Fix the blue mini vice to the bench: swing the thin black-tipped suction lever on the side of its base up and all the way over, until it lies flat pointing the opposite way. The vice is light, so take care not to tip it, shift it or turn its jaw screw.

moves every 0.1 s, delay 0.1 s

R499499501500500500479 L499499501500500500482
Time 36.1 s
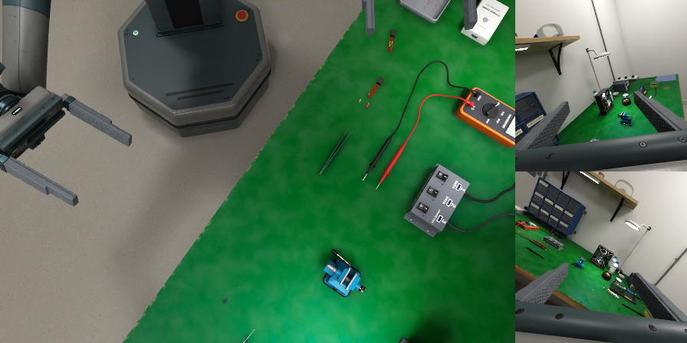C577 R433668288587507451457461418128e352742343 L554639335499507400401516502128e602676459

R506499497501500500500 L497500496501500500500
R517500492502500500460 L495501489502500501476
R532503484504500500479 L492504478504499501500
R546506477506500500478 L489508468506499502483
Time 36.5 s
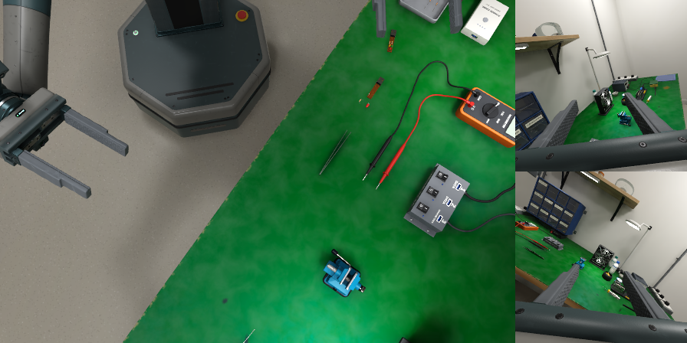C577 R437669286587508451458462418086e356741341 L553640331499509400401515502093e602680450

R556507473508499500500 L486511461507499502500
R561508472508499501479e549488485 L484513459508499502482
R562510472508499501500e551488487 L484514459508499502500
R562511472508500501479 L484515460508499502482
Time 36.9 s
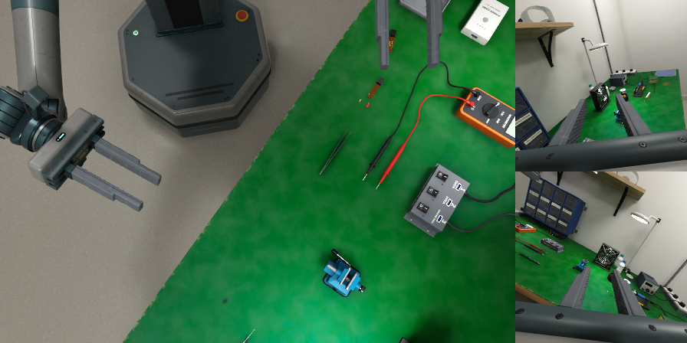C577 R457672276588513454459470414043e371737337 L549644318500518402401512502058e599686426

R562512471508500501500 L485517460508499503500
R562514471508500500478 L486518461508499503483
R562515472508500500500 L486520461508499503500
R562516473508500500500e547484496 L486521461508499502500
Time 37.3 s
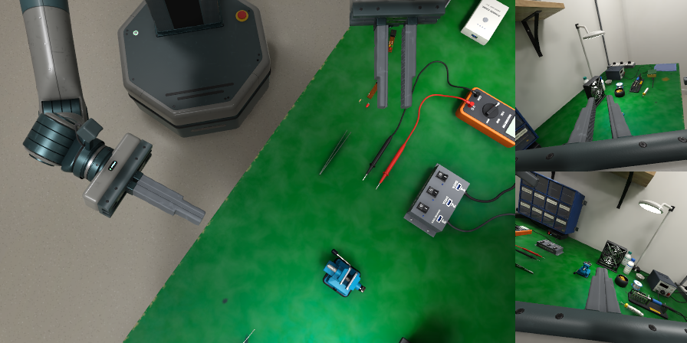C577 R477676267588518456460478411000e386733334 L545651304500527404400508502023e594688409

R562517473508500501500e548481497 L486522462508499502500
R561519473509500501500 L487522462508499502500
R561520474509500501500 L488522462508498502500
R561522475508500501500 L488523463508498503500
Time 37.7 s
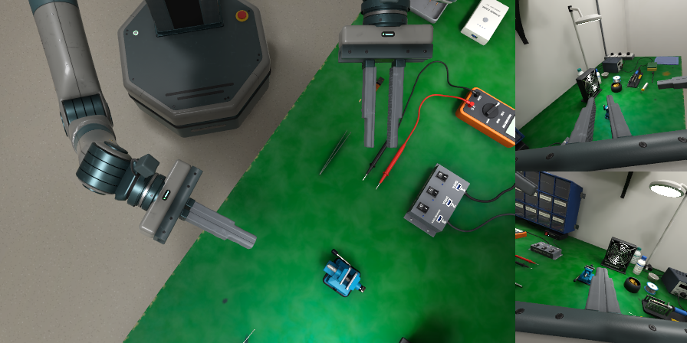C577 R498683258588524459461486409000e401726333 L541658291500536407400505502023e588689397

R561524477508500500500 L488524463508499503500
R561526478508500500500 L489525464508499503500
R556526481508501500500e543470503 L491524466507499502500
R550526485507501501500e540471505 L492523470507499502500
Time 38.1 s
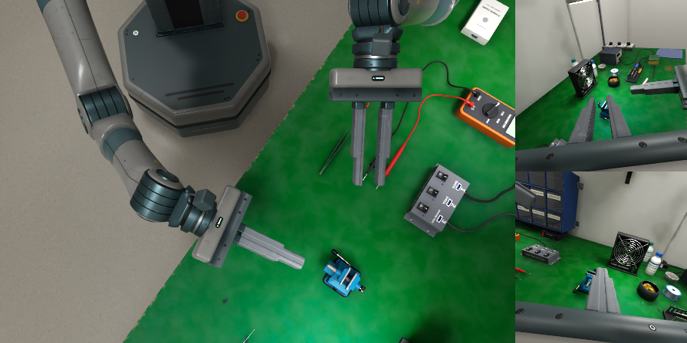C577 R519691250588528462462495408000e414717333 L538667279500545411400502501023e582690387

R540523490506501501500e531474504 L494519476505499501500
R530519494e519478500 L496515482504499501500
R519513497503500500500e509483499 L497509488
hold
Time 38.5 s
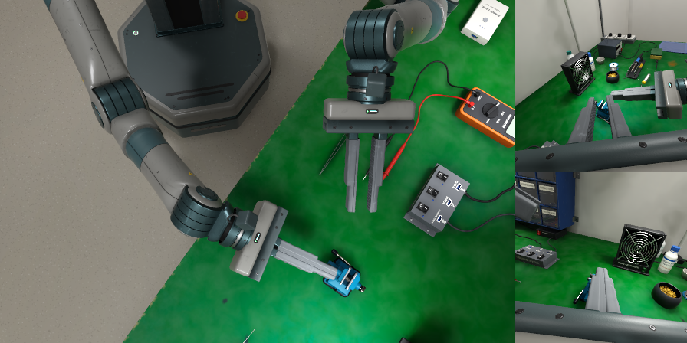C577 R530698247588531463461499408000e422710334 L537673272500549413400500500023e578692382

R502502500 L498501498501500500500
hold
hold
hold
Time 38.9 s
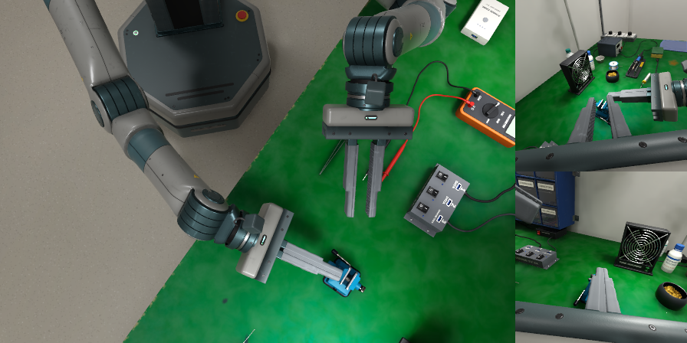C577 R531699247588531463461500408000e422709334 L537674271500550414400500500023e578691381

hold
L499498501
R498497502
L498497502
R498497502
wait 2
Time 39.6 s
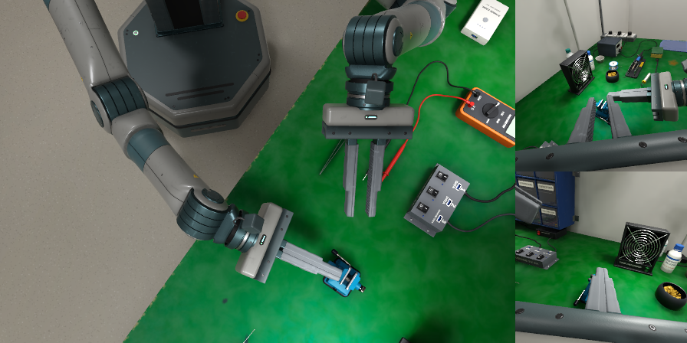C577 R531699247588531463461500408000e422709333 L536673271500550414400500500023e578691381

hold
Le504494504
Le509484509
L499498501e511476511
Le512472513
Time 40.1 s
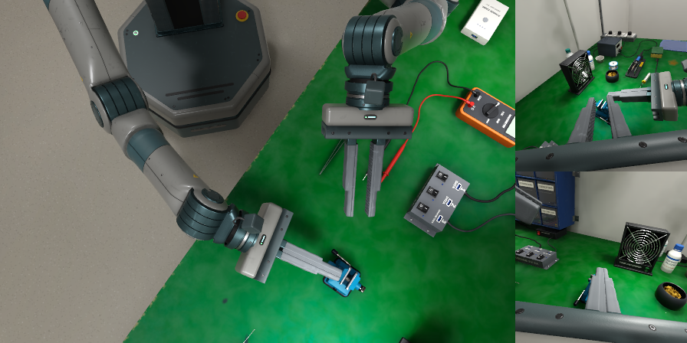C577 R531699247588531463461500408000e422709333 L536673271500550413400500500023e580687384

Le512471514
Re501497500 Le511470514
Le509469514
Le507471512
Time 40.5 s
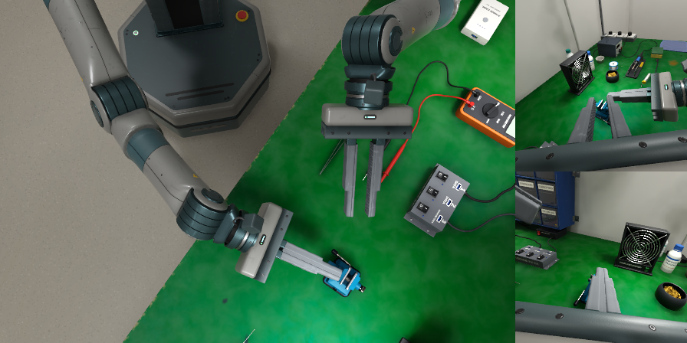C577 R531699247588531463461500408000e422709333 L536673271500550413400500500023e584677388

Le506471512
Le505474511
hold
hold
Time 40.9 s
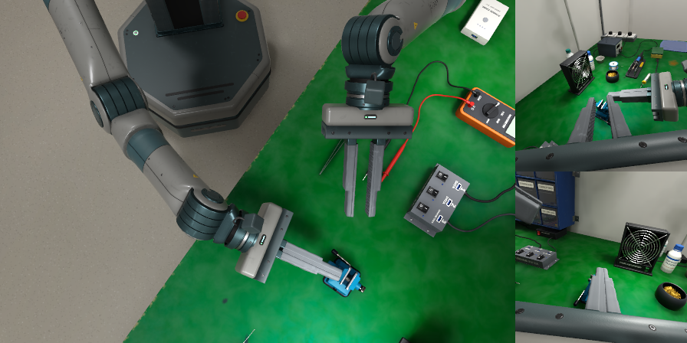C577 R531699247588531463461500408000e422709333 L536673271500550413400500500023e585668392

hold
hold
hold
L498512505
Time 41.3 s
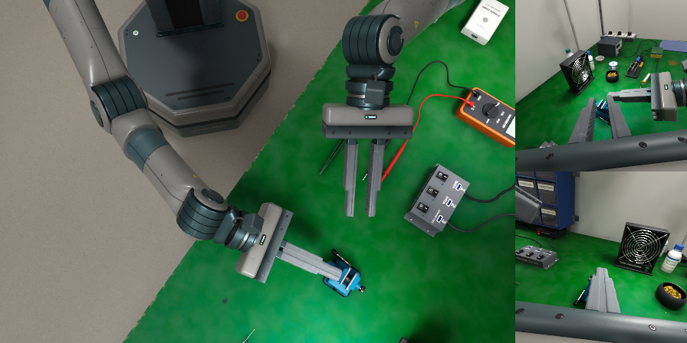C577 R531699247588531463461500408000e422709333 L536673271500550413400500500023e586667392

L498527508e505512506
L498547509e508521510
L498559507
L498568504
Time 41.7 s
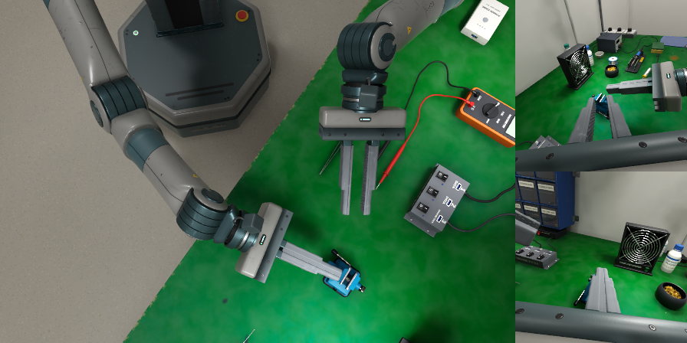C577 R531699247588531463461500408000e422709333 L536686273500550414400500500023e588673395

L497568499
L497559495
L498546493
L498528494
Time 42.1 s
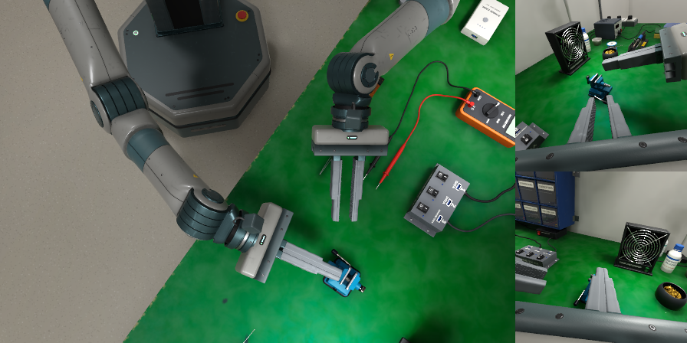C577 R531699247588531463461500408000e422709333 L536706272500550413400500500023e588683396

hold
hold
hold
hold
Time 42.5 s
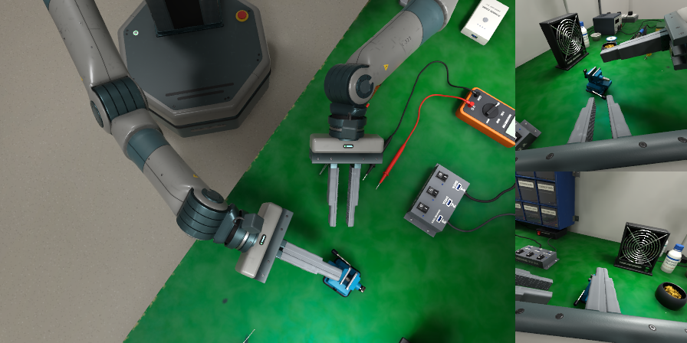C577 R531699247588531463461500408000e422709333 L536710271500550413400500500023e588685395

R500500501
R509505498
R519512496500499500500
R519517496
R512520498
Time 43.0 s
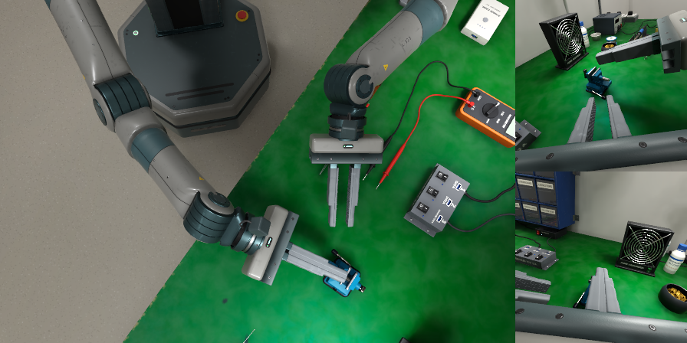C577 R536702246588531464462500407000e426705334 L536710271500550414400500500023e588685395

R505515499
R500510500499500500500
R499507501
R499508502
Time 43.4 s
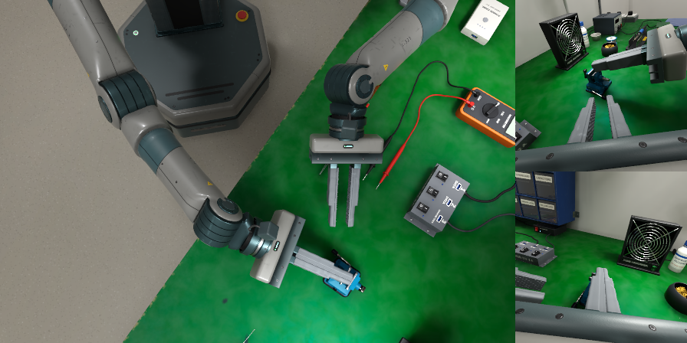C577 R537706245588530464462499407000e427705335 L535710271500550413400500500023e588685395

hold
hold
hold
R499510502 L499508490499499500500
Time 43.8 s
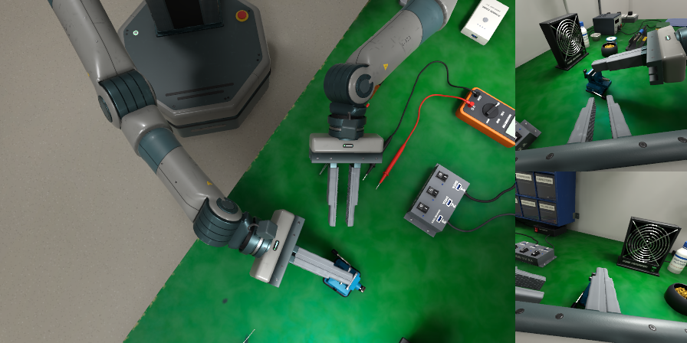C577 R537706245589529464462499407000e427706335 L535710271500550413400500500023e588685395

R499512502 L498515480499498500500
R499513502 L497521473
R498515501 L497521472
R499517501 L498519474
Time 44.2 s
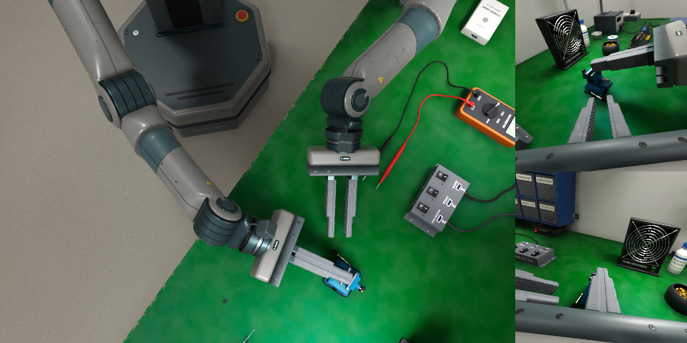C577 R537706245589528463462499407000e427706335 L535715264502550413400500498023e585688390

R499519501 L499516477
R499520502 L500513482
L500510486
R499521502 L500506491
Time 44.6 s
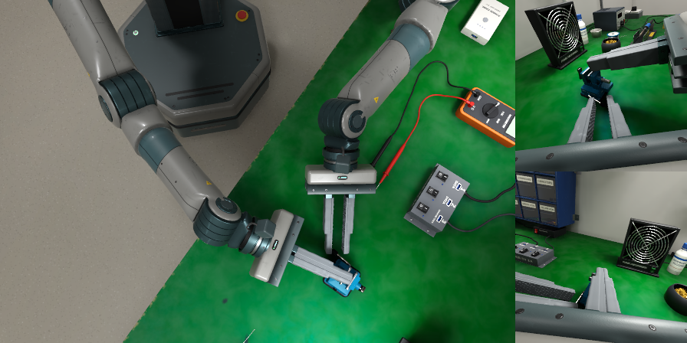C577 R537706245589527463462499407000e427707336 L535720257502549413400500498023e581691386

R499522501 L499503495
hold
hold
hold
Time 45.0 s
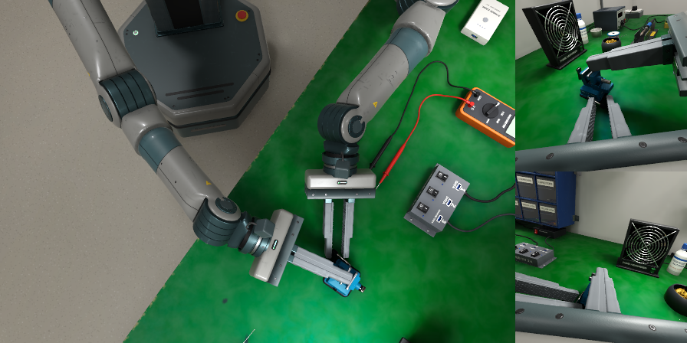C577 R537706245589526463462499407000e427707336 L535721257502549413400500498023e581691385

R499523501 L500501498500500500477
hold
hold
L501502498
L501501498501500500500
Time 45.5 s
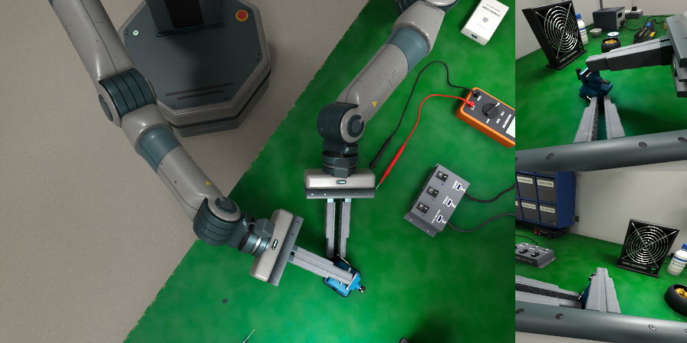C577 R537706245589525463462499407000e427707336 L534720257502549413400500498012e581691385

L501498498
L501495498
L501492498501500500500
L502488497
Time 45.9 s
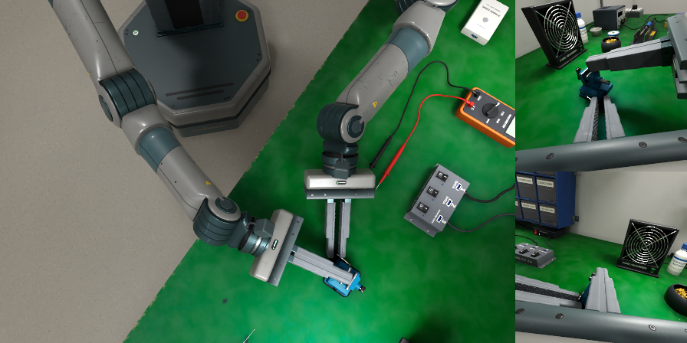C577 R537706245589526463462499407000e427708336 L534720257502551414400500498012e580690385

L502485497500500500500
L504483496500500500500
L505483495
L507486494500500499500
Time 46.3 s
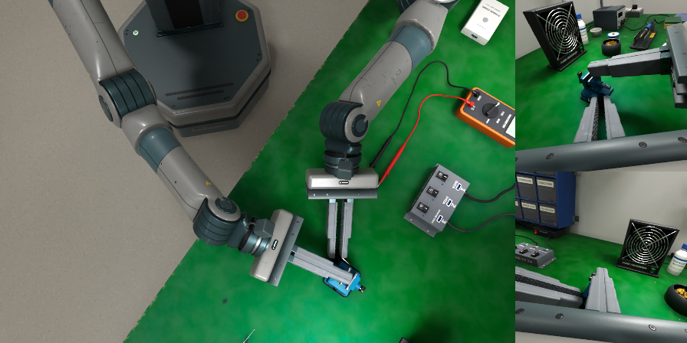C577 R537706245589526463462499407000e427707336 L535716256501552415400499498012e580687384

L508488494500500499500
L507491494
L506494495
hold
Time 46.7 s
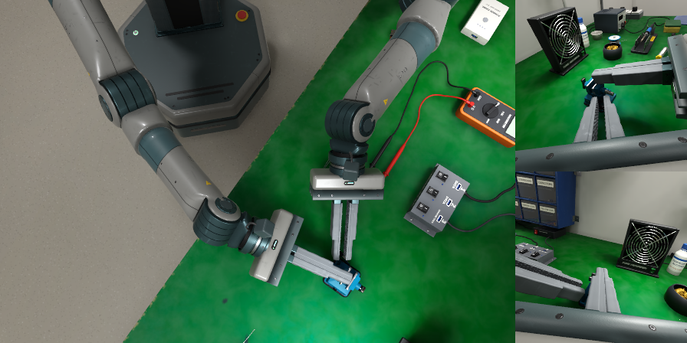C577 R537706245589526463462499407000e427707336 L536713255501553415400499499012e580685384

hold
hold
hold
L500501499500500500500
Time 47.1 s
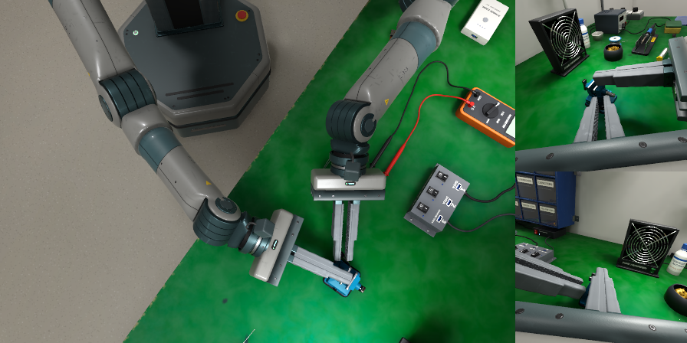C577 R537706245589526463462499408000e427707336 L536712255501552415400499498012e580685384

hold
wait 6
L500501499500500500510
hold
hold
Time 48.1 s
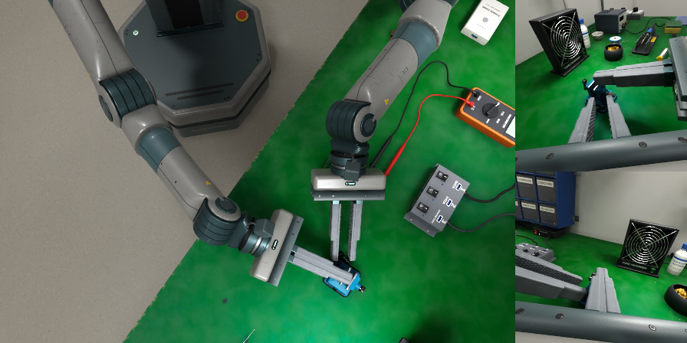C577 R537706245589526463462499408000e427708336 L537713255501552415400499498022e580685384

L499501504
L498504511
L498508517
L498511518500500499478
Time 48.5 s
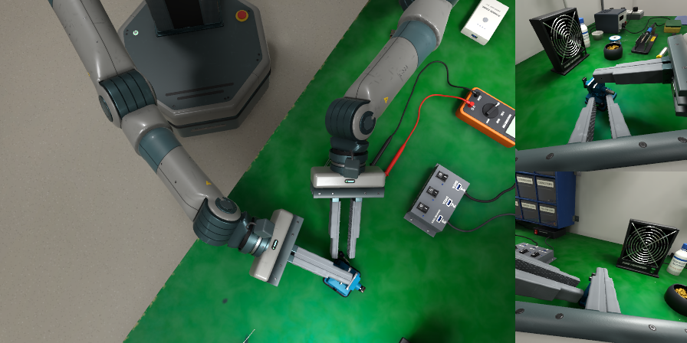C577 R537706245589526463462499407000e427708336 L536714258501552415400499498022e582686386

L498513514
L498515509
L498512501
L501505495
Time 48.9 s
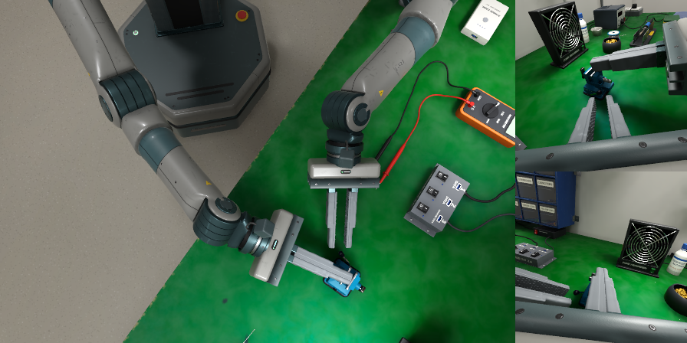C577 R537706245589526463462499407000e427708336 L536718262502552415400500498000e583688388

L505497491
L508492491501501500500
L511488490
L513485488501502500500
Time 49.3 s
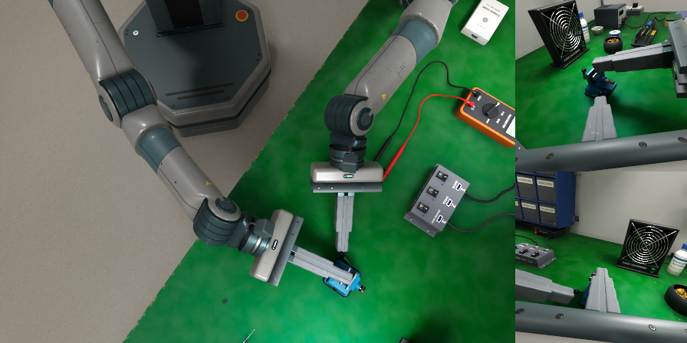C577 R537706245589526463462499407000e427708336 L538716259501553415400500499000e583687387

L515485484501502500500
L515486482501502500500
R499524502 L515488480502502500500
L517492480502502500500
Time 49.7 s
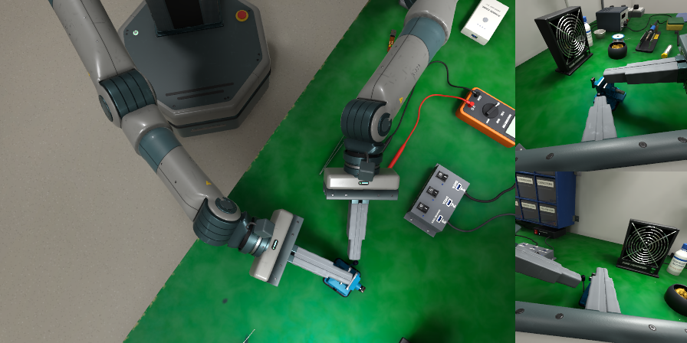C577 R537706245589526463462499407000e427708336 L543712254499554416400500501000e582683386

L515496480501502500500
L513502482
L510508485500501500500
L509511488
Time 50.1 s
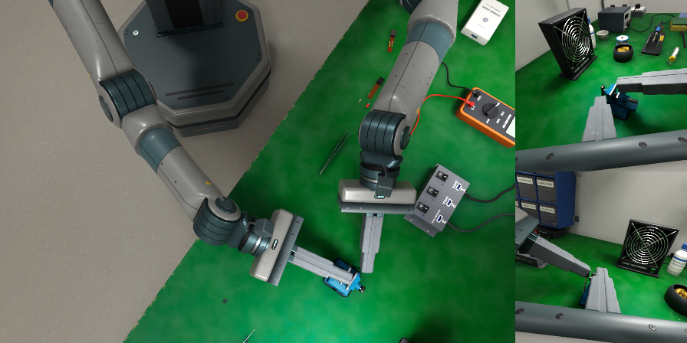C577 R537706245589525463462499408000e427708336 L548711249497555417400500503000e580682383

L507513491
L505514492500500500500
L503512494
hold
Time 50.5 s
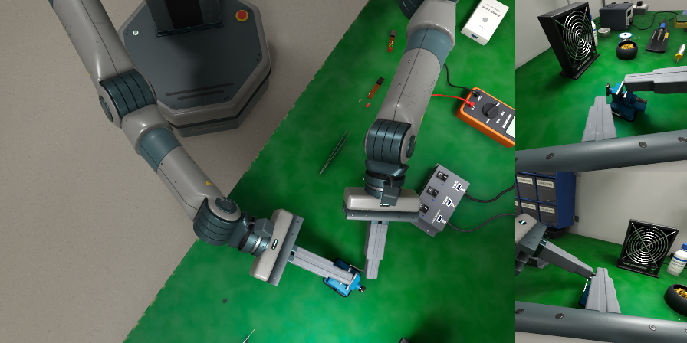C577 R537706245589525463462499408000e427708336 L550715246497555417400500503000e579684382

L501505499
R499524501
hold
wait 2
R499516501 L501498500
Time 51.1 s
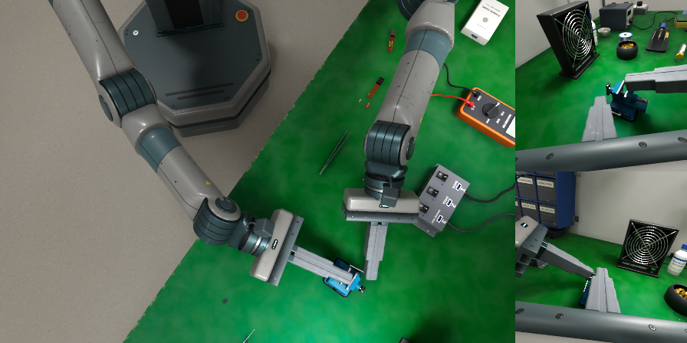C577 R537706245589525463462499408000e427708336 L550715246497555416400500503000e579684382

R498508502 L502490502
R493496502 L504478509
R486483503 L506465519
R470471504 L508457532
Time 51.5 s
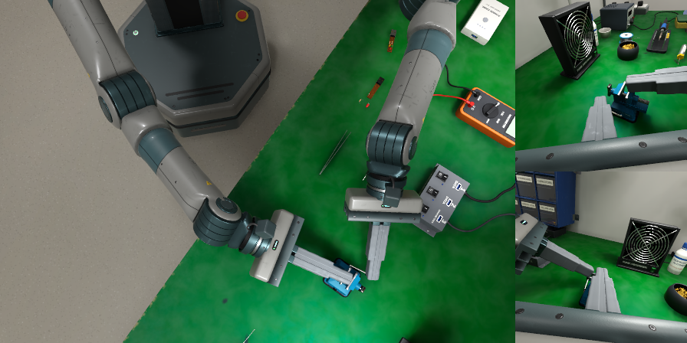C577 R537706245589529464462500407000e426707335 L551712247497556417400500503000e581681384

R456460506501500501532 L510453542500500500532
R447464507 L513456549
R445471506500499500540e464513490 L514461550500500500540
R452479505500499500538 L513471544500500500538
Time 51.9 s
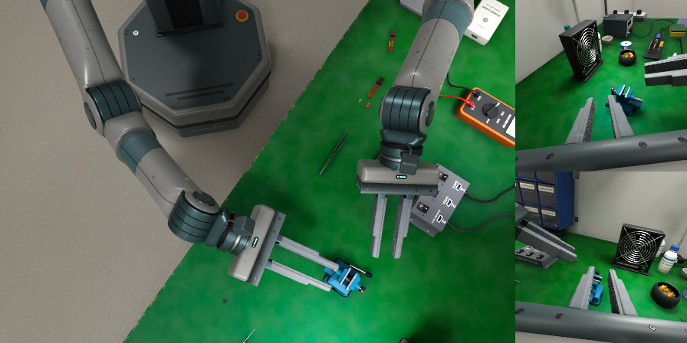C577 R523695246588531464462500408047e414710330 L555697260497555417400500503046e588676396

R462485504 L510479535
R476492504 L506488522
R487496502
hold
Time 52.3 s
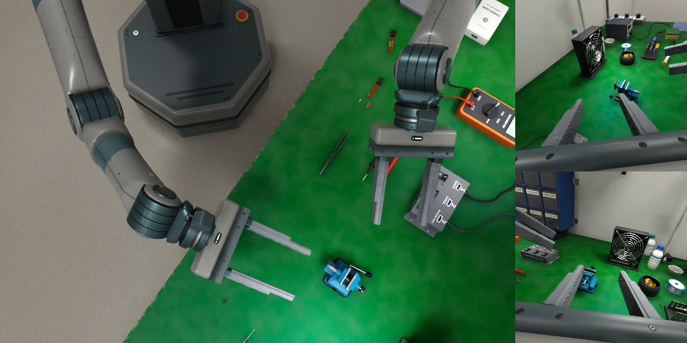C577 R512690247588531464463500407070e407713329 L558691271497555417400500503070e592674404

hold
hold
hold
hold
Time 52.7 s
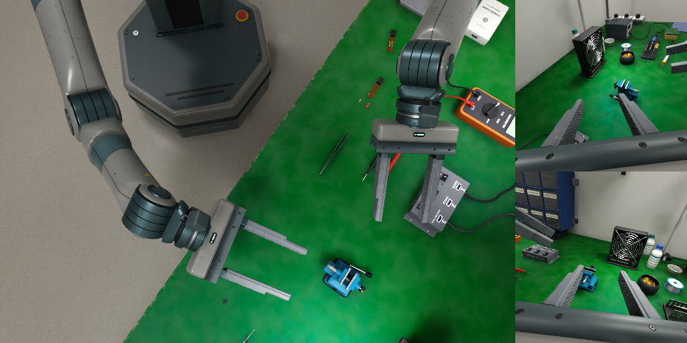C577 R512690247588531465463500407070e407713329 L558691271497555417400499503070e592674404

hold
hold
hold
hold
